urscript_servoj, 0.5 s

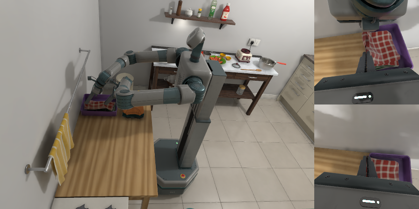R joints 75 17 -85 81 49 -67 -109, 795 -15 157, 52 14 -84, 1 -99 -15, 5. L joints 88 14 -109 107 46 -78 106, 650 -16 157, 57 -2 -82, 1 -100 3, 3. Torso joints 787. Base. Camera 486 1224 1238, -14 -75 -65, -99 7 13
servoj([1.3069, 0.3035, -1.4802, 1.4155, 0.8613, -1.1771, -1.9091]) # right
rq_move(245) # right
servoj([1.5384, 0.2365, -1.8963, 1.8721, 0.8064, -1.3571, 1.8465]) # left
rq_move(249) # left
set_torso([0.787])
set_base([0.000, 0.000, 0.0000])

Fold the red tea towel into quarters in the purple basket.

servoj([1.2894, 0.3364, -1.4599, 1.3888, 0.9405, -1.1376, -1.9791]) # right
rq_move(242) # right
servoj([1.5378, 0.1715, -1.9083, 1.7807, 0.8922, -1.3605, 1.7879]) # left
rq_move(246) # left
set_base([0.000, 0.000, 0.0001])
